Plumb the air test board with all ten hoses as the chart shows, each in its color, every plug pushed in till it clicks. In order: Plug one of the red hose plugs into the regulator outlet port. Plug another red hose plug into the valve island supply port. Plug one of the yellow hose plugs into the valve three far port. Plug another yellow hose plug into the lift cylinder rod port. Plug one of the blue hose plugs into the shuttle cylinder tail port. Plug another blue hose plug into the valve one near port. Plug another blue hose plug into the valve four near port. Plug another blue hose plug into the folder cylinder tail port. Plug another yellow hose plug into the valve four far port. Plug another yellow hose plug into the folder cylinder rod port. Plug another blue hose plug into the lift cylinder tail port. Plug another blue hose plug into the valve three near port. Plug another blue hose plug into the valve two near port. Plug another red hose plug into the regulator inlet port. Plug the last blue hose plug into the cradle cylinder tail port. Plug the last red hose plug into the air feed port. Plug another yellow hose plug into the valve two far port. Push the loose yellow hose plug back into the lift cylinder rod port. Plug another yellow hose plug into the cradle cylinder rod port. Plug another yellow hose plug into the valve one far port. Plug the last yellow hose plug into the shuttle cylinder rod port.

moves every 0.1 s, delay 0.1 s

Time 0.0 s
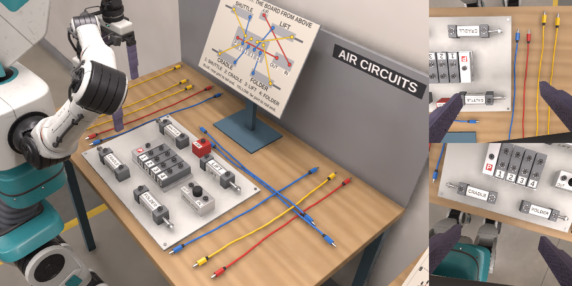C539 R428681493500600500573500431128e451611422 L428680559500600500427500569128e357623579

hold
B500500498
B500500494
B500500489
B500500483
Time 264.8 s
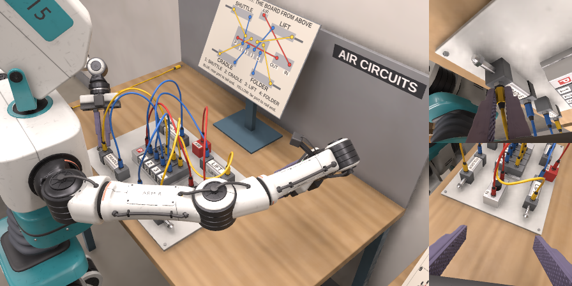C539 R539709453448577537558500582110e506664399 L412737528510574434599500515015e333666578

L501508501
L501505501502499501500
L501502501500499500500
L501499502
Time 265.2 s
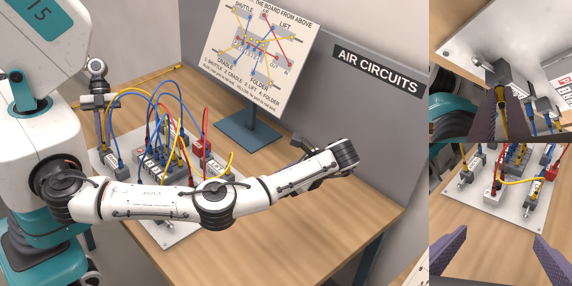C539 R539709453448577537558500582110e506664399 L412737528510574434599500515015e333666578

L501499502500500500500
hold
hold
L501499501500500500510
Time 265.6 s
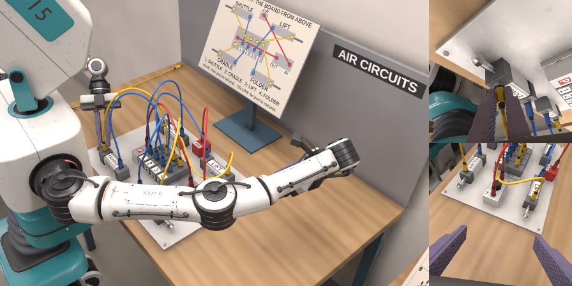C539 R539709453448577537558500582110e506664399 L412737528510574433599500515015e333666578

L501499501500500500509
hold
hold
L500499501
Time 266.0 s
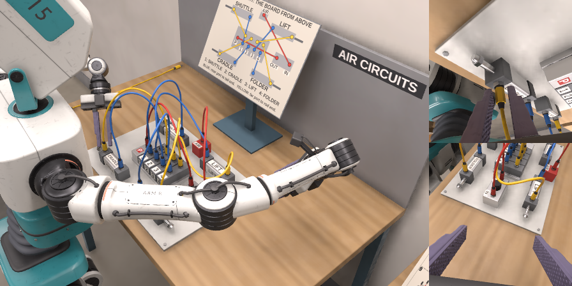C539 R539709453448577537558500582110e506664399 L412736529510574433599500515025e333666578

hold
L499498501
L498488508
L497478516500499500504
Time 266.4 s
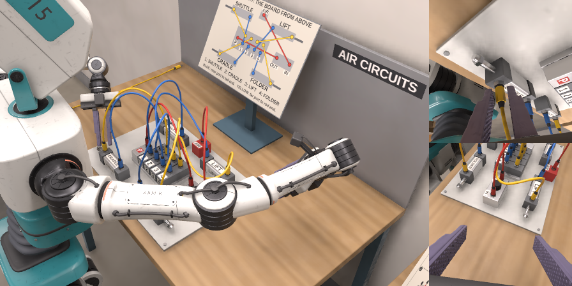C539 R539709453448577537558500582110e506664399 L412735529510574433599500515024e333666578

L494477524502496504500
L491483529503492508500
L490493531504489511500
L489502530504488512500
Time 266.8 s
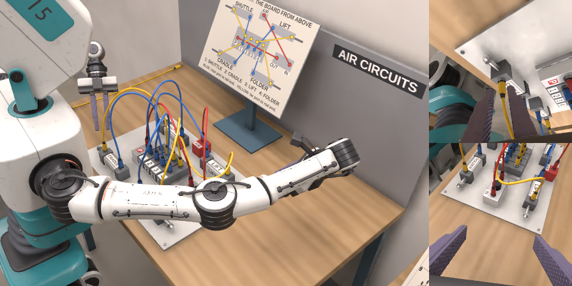C539 R539709453448577537558500582110e506664399 L409727541510577437597507524026e328665577

L488506528505488512500
L488507526505488513500
L489506524505488513500
L490505523505488513500e502495500
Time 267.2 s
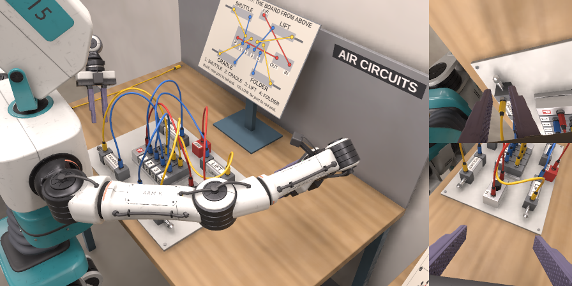C539 R539709453448577537558500582110e506664399 L404729553507582444587522543028e326665576

L489505521505488512500
L489505519505488512500
L489504517505487513500
L490503516505488513500
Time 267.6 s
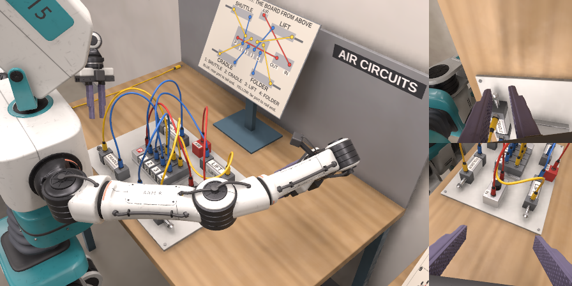C539 R539709453448577537558500582110e506664399 L399731562501587451572534560028e326664576

L490503515505488512500
L489503514505488512500
L488503513505488513500
L488503512505487513500
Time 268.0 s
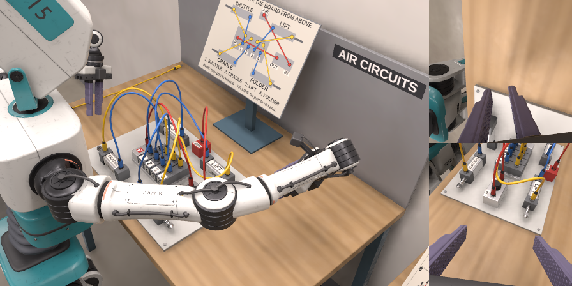C539 R539709453448577537558500582110e506664399 L394732568493590457552541575028e327664576

L489502512505487512500
L488502512505488512500
L487502511504488513500
L487502511504488513500
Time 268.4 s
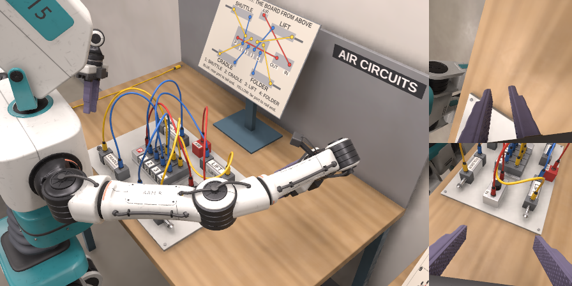C539 R539709453448577537558500582110e506664399 L389733574484591461528542586028e329663577

L487501511505488512500
L486501511505488512500
L486501513505488513500e507495502
L485501513505488513500e507494502
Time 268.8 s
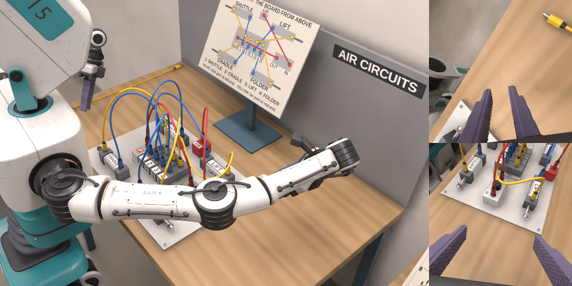C539 R539709453448577537558500582110e506664399 L383734579474589463503539592028e331663577

L485501514505487512500
L483501514505487512500
L482501516505488513500
L481501517505488513500
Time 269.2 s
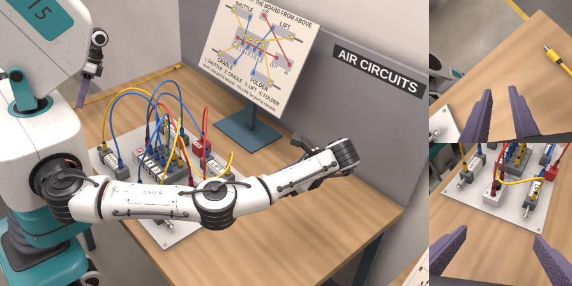C539 R539709453448577537558500582110e506664399 L376734585464586463478530593028e333661578

L480501519505488512500
L479501520505488512534
L478501522505488513500
L478501523505488513500
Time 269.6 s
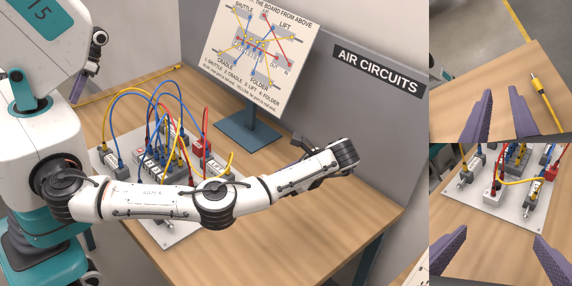C539 R539709453448577537558500582110e506664399 L367734594456581462456517588028e336662579

L477502524505488512500
L478506524505489512500e517500504
L484516516503492509500
L492524509502496504500
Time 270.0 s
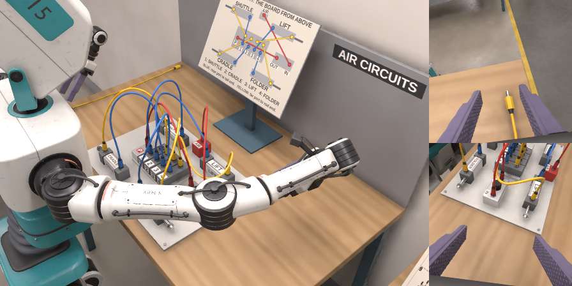C539 R539709453448577537558500582110e506664399 L357737604449575458439502579062e341662580

L497518504
L500506501
hold
hold
